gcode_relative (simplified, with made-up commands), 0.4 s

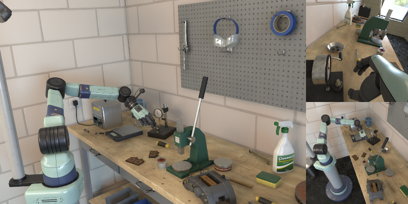R 433 406 95, 39 15 -91, 48 -87 6, 44, tips 15 17 124, 24 76 125, 6 76 125, -10 41 62, -22 40 57. Camera 504 -1213 668, -3 96 -26, 100 1 -7

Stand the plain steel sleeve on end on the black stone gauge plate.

G91 G1 X2.0 Y-77.8 Z54.4 A-0.4 B0.9 C14.2 S43.3
M100 (ring) 0.1 0.1 2.3
M100 (little) -0.2 0.1 1.2
